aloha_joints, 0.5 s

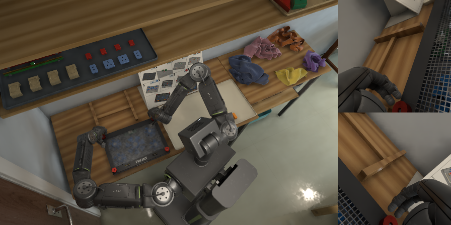R joints 116 23 -132 127 54 -68 125, 453 -88 53, 0 -1 -100, 98 -20 0, 34, tips 12 16 104, 20 63 105, 5 63 106, -8 34 51, -18 33 46. L joints 98 50 -115 89 115 -39 -33, 567 200 52, 0 2 -100, -52 85 2, 34, tips 13 -16 104, 20 -63 105, 5 -63 105, -8 -33 52, -18 -33 47. Torso joints 603. Base. Camera -42 341 1362, 31 -36 -88, -70 -71 4
[1.710, 0.877, -2.002, 1.559, 2.010, -0.680, -0.582, 0.43, 0.013, -0.016, 0.104, 0.020, -0.063, 0.105, 0.005, -0.063, 0.105, -0.008, -0.033, 0.052, -0.018, -0.033, 0.047, 2.018, 0.405, -2.307, 2.213, 0.939, -1.192, 2.183, 0.42, 0.012, 0.016, 0.104, 0.020, 0.063, 0.105, 0.005, 0.063, 0.106, -0.008, 0.034, 0.051, -0.018, 0.033, 0.046, 0.603, 0.000, 0.000, 0.000]

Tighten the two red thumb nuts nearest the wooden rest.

[1.831, 0.843, -2.140, 1.856, 0.982, -0.814, 1.206, 0.43, 0.013, -0.015, 0.104, 0.020, -0.063, 0.105, 0.005, -0.063, 0.105, -0.008, -0.034, 0.055, -0.018, -0.033, 0.048, 1.998, 0.531, -2.301, 2.247, 0.804, -1.058, 1.927, 0.43, 0.013, 0.016, 0.104, 0.020, 0.063, 0.105, 0.005, 0.062, 0.106, -0.008, 0.033, 0.054, -0.018, 0.032, 0.049, 0.602, 0.000, 0.000, 0.000]
